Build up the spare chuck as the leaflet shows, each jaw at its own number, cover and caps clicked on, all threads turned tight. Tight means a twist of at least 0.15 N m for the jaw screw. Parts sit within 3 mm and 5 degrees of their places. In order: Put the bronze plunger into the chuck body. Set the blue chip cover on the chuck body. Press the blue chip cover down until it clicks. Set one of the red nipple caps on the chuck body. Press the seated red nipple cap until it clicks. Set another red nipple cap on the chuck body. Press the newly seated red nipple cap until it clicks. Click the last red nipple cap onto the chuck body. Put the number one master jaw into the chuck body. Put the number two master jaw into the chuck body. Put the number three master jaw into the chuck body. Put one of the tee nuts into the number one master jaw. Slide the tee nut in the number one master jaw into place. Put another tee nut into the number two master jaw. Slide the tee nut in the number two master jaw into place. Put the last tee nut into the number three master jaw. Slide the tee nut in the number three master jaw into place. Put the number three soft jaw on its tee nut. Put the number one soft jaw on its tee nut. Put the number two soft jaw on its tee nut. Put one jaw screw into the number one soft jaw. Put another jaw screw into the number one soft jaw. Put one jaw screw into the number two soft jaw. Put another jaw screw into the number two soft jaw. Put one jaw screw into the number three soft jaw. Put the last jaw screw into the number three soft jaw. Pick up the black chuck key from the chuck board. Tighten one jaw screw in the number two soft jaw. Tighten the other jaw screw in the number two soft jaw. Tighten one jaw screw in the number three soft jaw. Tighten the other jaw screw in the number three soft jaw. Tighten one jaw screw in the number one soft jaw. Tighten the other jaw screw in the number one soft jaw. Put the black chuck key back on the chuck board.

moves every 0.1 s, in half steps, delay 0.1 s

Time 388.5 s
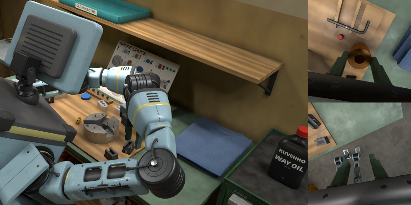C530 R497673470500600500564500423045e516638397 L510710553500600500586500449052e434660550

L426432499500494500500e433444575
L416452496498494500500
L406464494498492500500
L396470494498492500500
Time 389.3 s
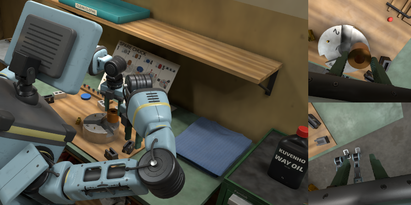C530 R497673470500600500564500423045e516638397 L470696551500600500591500458052e401645580

L450500497500496500500
L478500496
hold
L500496500
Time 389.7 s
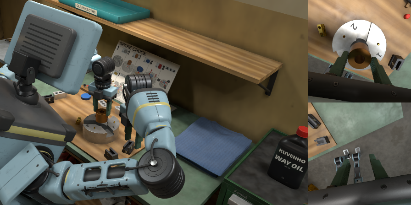C530 R497673470500600500564500423045e516638397 L461697551500600500592500461052e392644584

hold
L498498500498500502500
L500502502492500504500
L500504504488500504500
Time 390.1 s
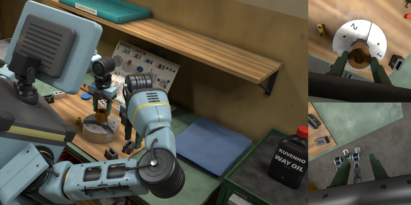C530 R497673470500600500564500423045e516638397 L461697551499600499592500461052e392645584

L500504504486500504500
L500504502486500506500
L502506500488500504500
L502506500494500502500
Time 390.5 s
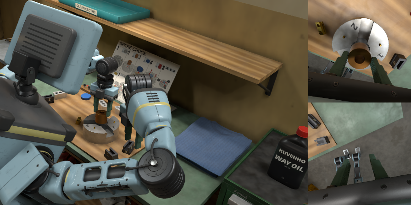C530 R497673470500600500564500423045e516638397 L461699551495599488592500461052e392648585

L500506502
L500502506
L502500506502500500500
L500502500508500496500
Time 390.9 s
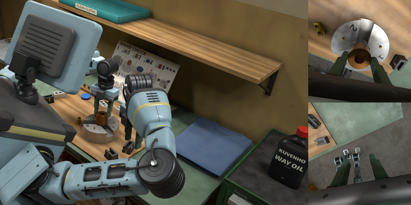C530 R497673470500600500564500423045e516638397 L461701552495599487592500461052e392650586

L498504496512500496500
L498504496510500496500
L498506498506500498500
L498508498504500498500
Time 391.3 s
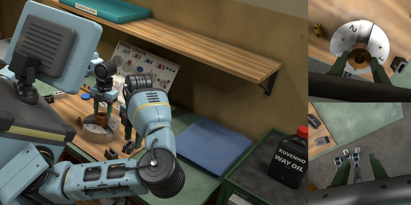C530 R497673470500600500564500423045e516638397 L461702552498600494592500461052e392649586

L500508498
L500508500
L500508500
L498508500
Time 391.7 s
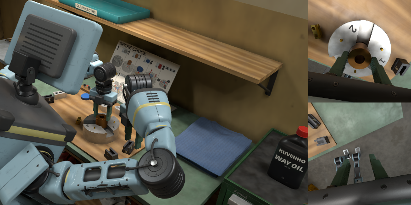C530 R497673470500600500564500423045e516638397 L461705551498600495592500461052e392650586

L500508500
L498504500502500500500
L498500502504500500500
L500498502504500498500e498490498
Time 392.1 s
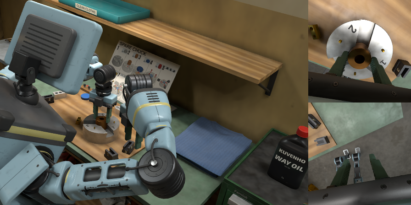C530 R497673470500600500564500423045e516638397 L461707551498600496592500461052e392651586

L502498502504500498500
hold
L500498502502500500500
L500500502
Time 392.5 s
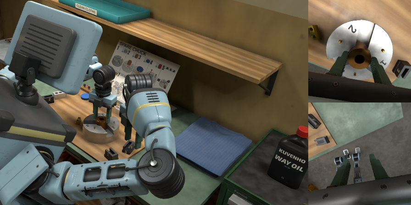C530 R497673470500600500564500423045e516638397 L461707551499600498592500461052e392650586

L498502500502500500500
L498504500
L498504500502500500500
L500504500
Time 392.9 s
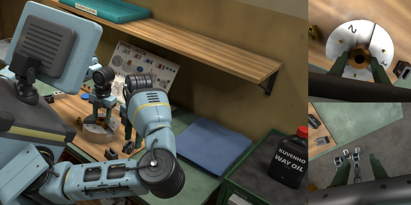C530 R497673470500600500564500423045e516638397 L461708551499600499592500461052e392650586

L500508500500500500512
hold
hold
hold
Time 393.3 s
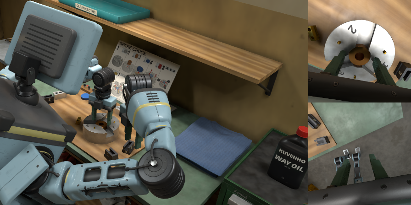C530 R497673470500600500564500423045e516638397 L461709551500600499592500461064e392651586

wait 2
L500484500
L498468504500500500504
L488460526
L477466554
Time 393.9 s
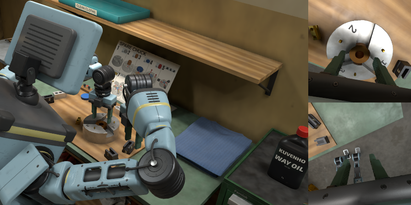C530 R497673470500600500564500423045e516638397 L461706551500600499592500461066e392649586

L466484585502498500500e442496519
L458508605e430510523
L456518613500498500500e426522523
L454520613500498500500e432526519
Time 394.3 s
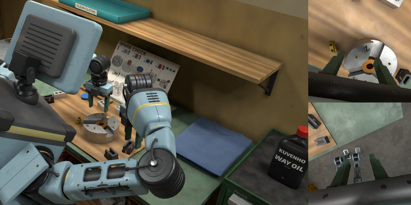C530 R497673470500600500564500423045e516638397 L454702568500600500592500461068e380649590

L454518613e438518513
L454518613502498500500
L454518615
L454518615500498500500
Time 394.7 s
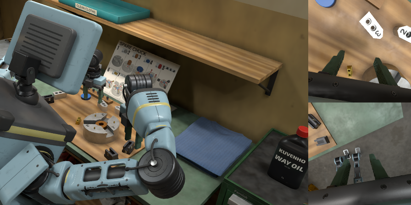C530 R497673470500600500564500423045e516638397 L444707593500600500593500463068e367654593

L454518615500496500500
L456516609e484510502
L464514589e490504500
L475510564e498502500
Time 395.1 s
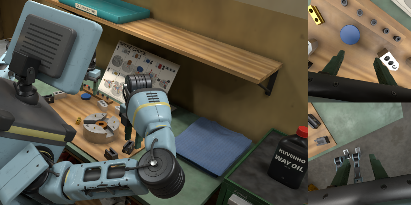C530 R497673470500600500564500423045e516638397 L433711618500600499593499464068e361658594

L487506532
L498500510
L502498500502500500500
hold
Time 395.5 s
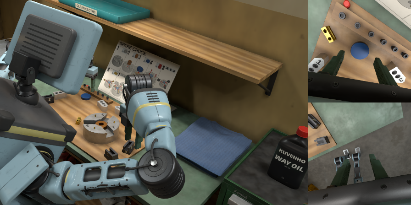C530 R497673470500600500564500423045e516638397 L430712626500600499594500465068e360658594

L500504498
L500524498
L500544498
L500550498
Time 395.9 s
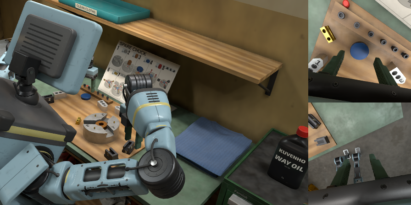C530 R497673470500600500564500423045e516638397 L430714626500600500593500464068e360659594

L500540498
L500524500
hold
hold
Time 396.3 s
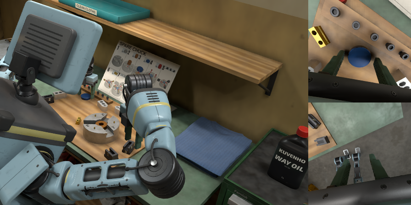C530 R497673470500600500564500423045e516638397 L430722626500600500594500465068e360663594

L500500498502500500460
L500500500502500500460
L500500500500500500460
L500498500498500500490
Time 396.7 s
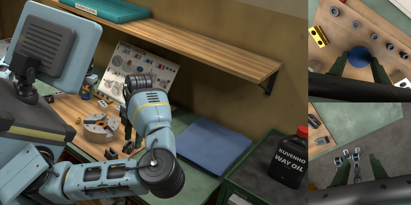C530 R497673470500600500564500423045e516638397 L430723626500600501594500465050e360663594

L500500500500500500490
L500500500500500500490
hold
hold
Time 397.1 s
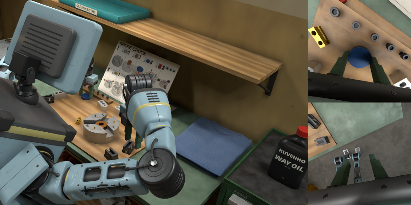C530 R497673470500600500564500423045e516638397 L430722626500600500594500465049e360663594

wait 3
L500476500
L502452496
L511440472
L523442442e502472496
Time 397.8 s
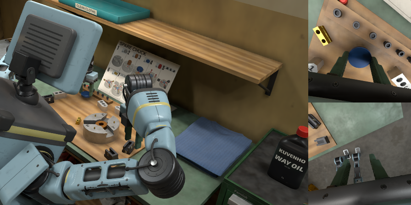C530 R497673470500600500564500423045e516638397 L430717626500600500594500465049e360661594

L536456413e510470496
L544474393
L546484387
L546484387
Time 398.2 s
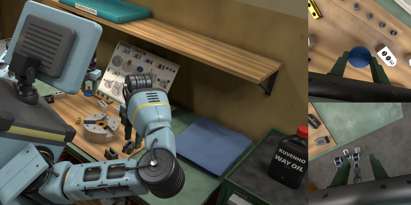C530 R497673470500600500564500423045e516638397 L437708608500600501594500465049e362656593

L546482387e542480493
L546482387e550472489
L546484387
L546488387
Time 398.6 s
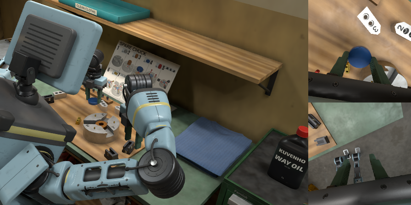C530 R497673470500600500564500423045e516638397 L447704584500600501594500465049e371652592

L546494387
L544500393e570486477
L536504411e558484477
L525502438
